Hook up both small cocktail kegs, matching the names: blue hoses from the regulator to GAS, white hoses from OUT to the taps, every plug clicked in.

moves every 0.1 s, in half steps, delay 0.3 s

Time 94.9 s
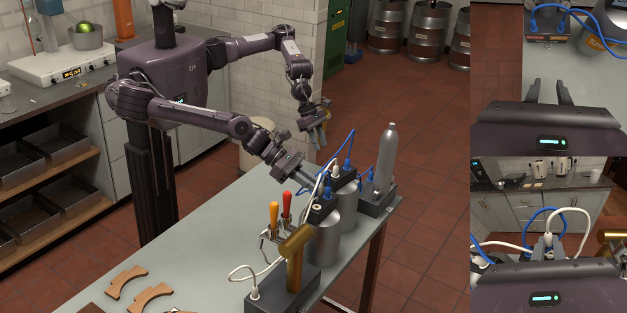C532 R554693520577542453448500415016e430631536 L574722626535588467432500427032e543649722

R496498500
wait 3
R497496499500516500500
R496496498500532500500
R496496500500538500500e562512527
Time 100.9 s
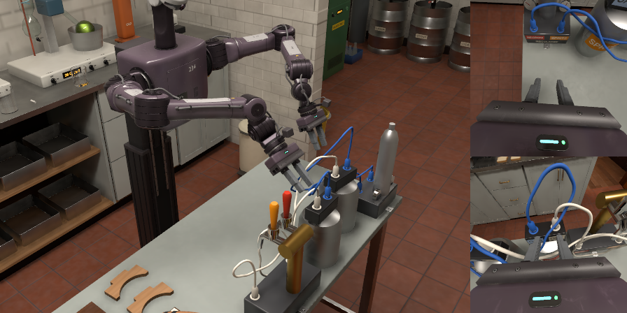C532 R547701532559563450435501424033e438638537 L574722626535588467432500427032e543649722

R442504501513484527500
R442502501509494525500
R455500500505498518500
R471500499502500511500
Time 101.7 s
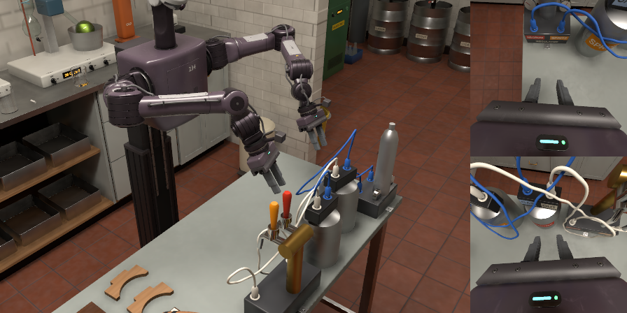C532 R528702534545587480460500408033e425634533 L574722626535588467432500427032e543649722

hold
hold
hold
hold
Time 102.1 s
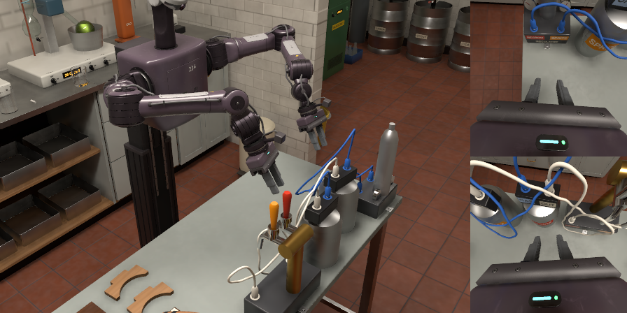C532 R528703534543588480460500408033e425634533 L574722626535588467432500427032e543649722

hold
hold
hold
hold
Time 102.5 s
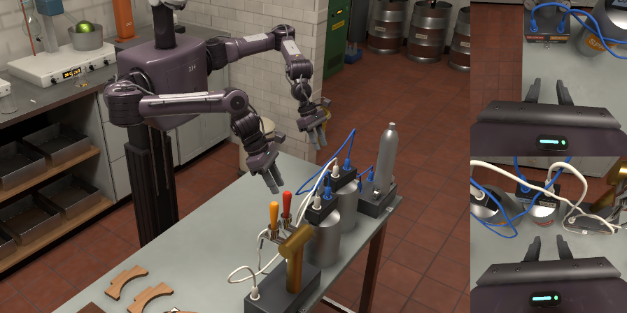C532 R528703534543588480460500408033e425633533 L574722626535588467432500427032e543649722

hold
hold
hold
hold
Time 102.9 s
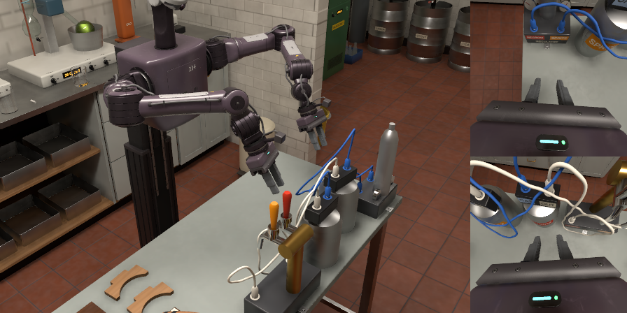C532 R528703534543588480460500408033e425633533 L574722626535588467432500427032e543649722

hold
hold
hold
hold
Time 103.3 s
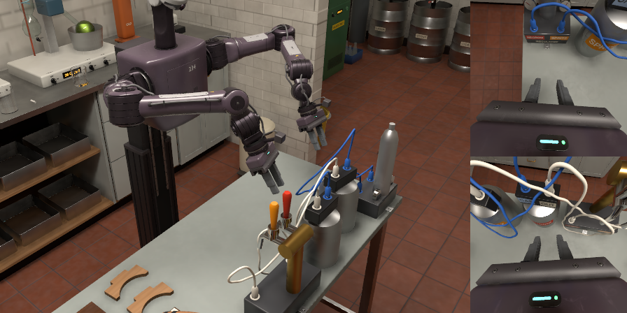C532 R528703534543588480460500408033e425633533 L574722626535588467432500427032e543649722

done
